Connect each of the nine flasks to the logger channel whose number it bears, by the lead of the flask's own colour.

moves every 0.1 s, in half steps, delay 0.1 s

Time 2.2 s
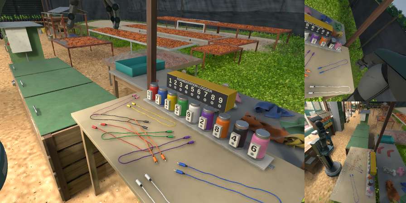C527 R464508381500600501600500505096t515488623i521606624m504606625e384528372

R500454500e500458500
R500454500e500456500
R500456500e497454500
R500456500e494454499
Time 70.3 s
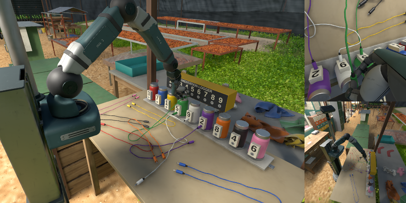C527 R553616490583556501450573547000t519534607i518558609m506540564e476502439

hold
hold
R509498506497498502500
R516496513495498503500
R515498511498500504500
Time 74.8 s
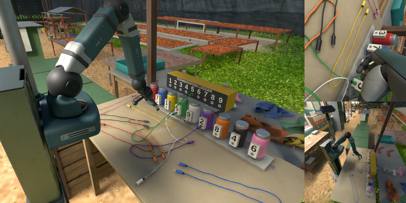C527 R508638489563577491485524596023t517521606i516574608m506544574e468503448

R424558493534526520500
R447556494526520516500
R468552496515512511500
R487544499509506506500
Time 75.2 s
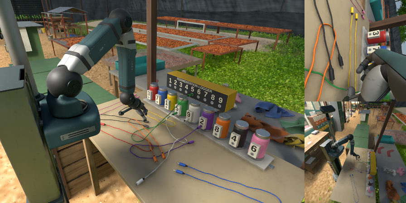C527 R493653487551586498502501600023t517521606i516574608m506544574e470517460

R498534501
R502518499500500500500
hold
hold
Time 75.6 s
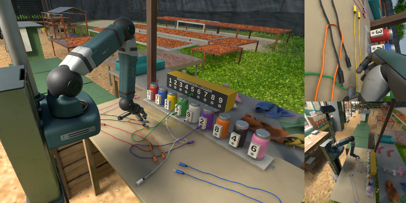C527 R493658487550586499504499600023t517521606i516574608m506544574e471522462

hold
R501500502
R502504503t500505500i501495500
R508524514
R513542525i501495500
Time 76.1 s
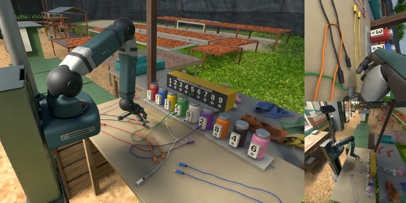C527 R494660489550586499503499600018t517524606i517570608m506544574e472524463

R511532519t500502500i500497500
R503514508
R500514503t500498500i500498500
R501526502t500504498i501493497m500500498
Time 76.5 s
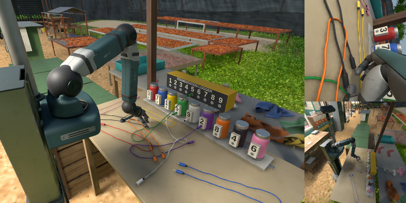C527 R495664491550587499503499600014t517526606i517567608m506544574e473529465

R501530502t500501499i500498499m500500501
R500526500t501507498i501495498m500500498
R499514498t500499501i499504502m500500501
hold
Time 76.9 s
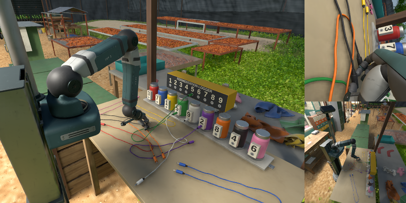C527 R495670491550587499503499600009t517529605i518563606m506543573e474535466

R500502503t501497502
Rt501497502
Rt501497503
Rt502502502i501495500
R498502497t501503501
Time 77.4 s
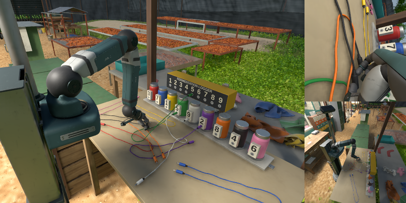C527 R495670492550587499503499600011t517529606i517566608m506543574e474535466

R495502496t501503501i501495500
Rt501503501i500495500
Ri500495500
R499502498i500494500
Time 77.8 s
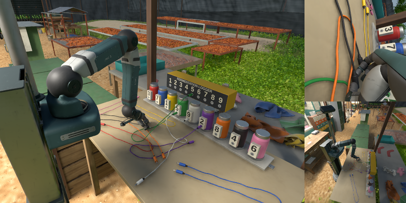C527 R495670491550587499503499600005t515532607i518560608m506543574e474535467

Rt503502499i501496498
R500504500t504512494i503488493m500500498
Rt504521488i504481487m500500497
Rt505523487i503480486m500500497
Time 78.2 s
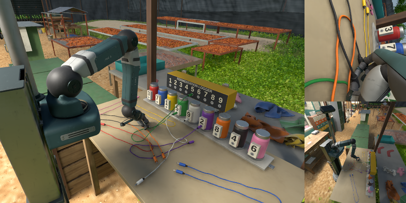C527 R495670491550587499503499600002t515533606i521556607m506543572e474535467

R500502500500500500500m500500497
Rm500500497
Ri504480486m500500497
Rt506521487m500500497
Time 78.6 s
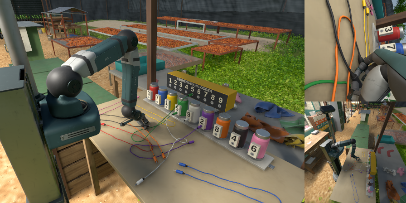C527 R494670491550587499503499600000t515535605i519556607m506543568e474535467

hold
Rt506522487i505479485m500498498
Rm499497497
hold
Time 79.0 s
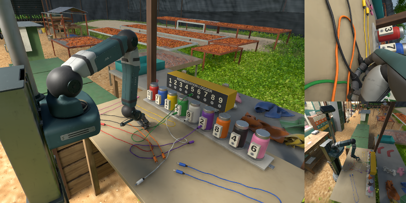C527 R494670491550587499503499600000t515535605i519557608m506542565e474535467

hold
hold
R500502500
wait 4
R500486500
R503470498
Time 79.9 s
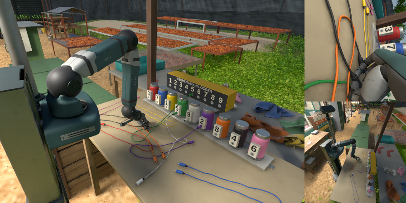C527 R494670491550587499503499600000t515535606i518557608m505541564e473534466

R512458482493500497500
R525452465488498494500
R539452445481496491500
R551456427474496491500
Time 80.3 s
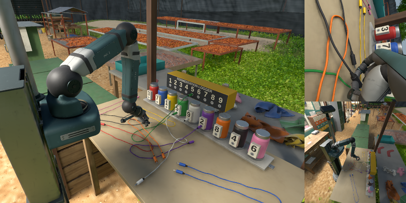C527 R498660486553585495502505600000t515535606i518557608m505541564e475522460

R560456416471494491500
R564454410469494490500
R564454408468494493500
R568456405469494495500
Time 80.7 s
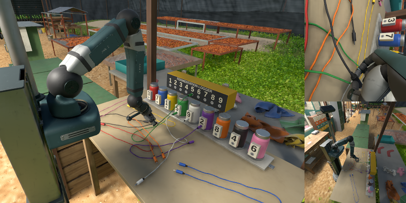C527 R511650467559578479499526596000t515535606i518557608m505541564e479510445

R573458406469492498500
R580464412468492500500
R591476421471490501500
R605490430472488502500
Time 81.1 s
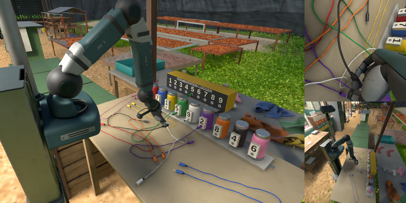C527 R527642448562571467493547588000t515535606i518557608m505541564e482503430

R614506443475486506500
R617516454477484506500
R616520459480482507500
R616520459481480508500
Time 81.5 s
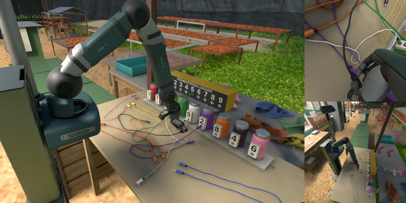C527 R551643437563567461481562576000t515535606i518557608m505541564e492510423

R615520462481480508500
R614520463484478509500
R609520467486478508500
R601520473489480508500
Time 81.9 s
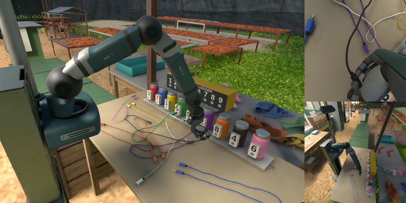C527 R576648429564567462465569563000t515535606i518557608m505541564e502525419

R591522482492482506500
R577526494493484505500
R559530507497490502500
R542530517499494498500
